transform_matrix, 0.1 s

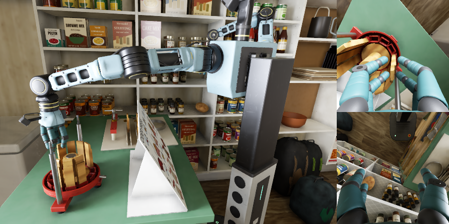R 376 -166 358, 0 0 -100, 0 100 0, 112, tips 19 -66 131, 19 66 131, -19 66 131, -19 -66 131. L 243 759 154, -3 0 -100, 97 24 -3, 19, tips 19 17 131, 19 -18 131, -19 -15 130, -19 15 130. Base. Camera -519 825 507, 76 -57 -31, -59 -81 3
right matrix: -1.000 -0.001 -0.002 0.376 -0.001 1.000 0.000 -0.166 0.002 0.000 -1.000 0.358; gripper: 0.112; thumb: 0.019 -0.066 0.131; index: 0.019 0.066 0.131; middle: -0.019 0.066 0.131; ring: -0.019 -0.066 0.131
left matrix: -0.243 0.970 -0.026 0.243 0.970 0.243 -0.003 0.759 0.004 -0.025 -1.000 0.154; gripper: 0.019; thumb: 0.019 0.017 0.131; index: 0.019 -0.018 0.131; middle: -0.019 -0.015 0.130; ring: -0.019 0.015 0.130
base: 0.000 0.000 0.000

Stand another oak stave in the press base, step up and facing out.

right matrix: -1.000 -0.001 -0.002 0.375 -0.001 1.000 0.001 -0.166 0.002 0.001 -1.000 0.358
left matrix: -0.294 0.956 -0.026 0.245 0.956 0.294 -0.005 0.758 0.003 -0.027 -1.000 0.201; thumb: 0.019 0.018 0.131; middle: -0.019 -0.017 0.131; ring: -0.019 0.017 0.131
